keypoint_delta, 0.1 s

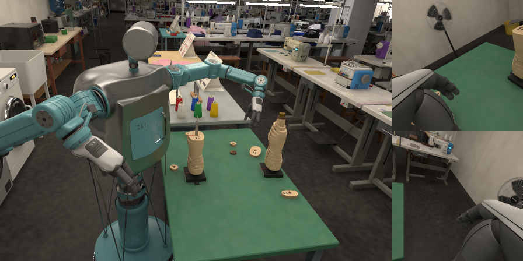R -173 443 570, 17 95 26, 83 0 -56, 96, tips 15 -11 123, 21 103 125, 4 104 125. L 305 625 1335, -31 95 -4, -14 0 99, 83, tips 15 2 124, 21 -96 126, 4 -96 125. Base. Camera 866, 2 46 89, 100 -4 0

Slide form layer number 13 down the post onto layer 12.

R500500500t500499500i500501500m500500500 L521521530484499489521499488t500500500i500499500m501499500 B500500500
